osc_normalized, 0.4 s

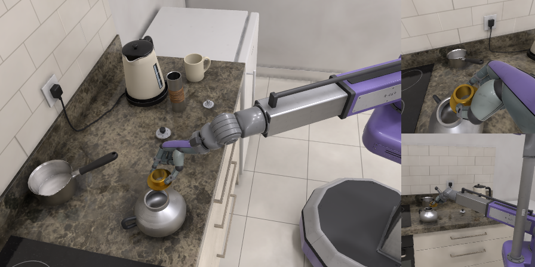R 545 744 155, 8 71 -70, 99 -11 0, 19, tips 16 21 122, 16 77 123, 7 33 70, -8 28 64, -17 31 56. Base. Camera 59 1138 946, 44 -53 -72, -81 -58 -7

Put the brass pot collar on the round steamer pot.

[-0.066, 0.195, -0.076, -0.129, 0.012, 0.000, 0.91, 0.000, 0.000, 0.000, 0.000, 0.000, 0.000, 0.000, 0.000, 0.000, 0.000, 0.000, 0.000, 0.000, 0.000, 0.000, 0.000, 0.000, 0.000]
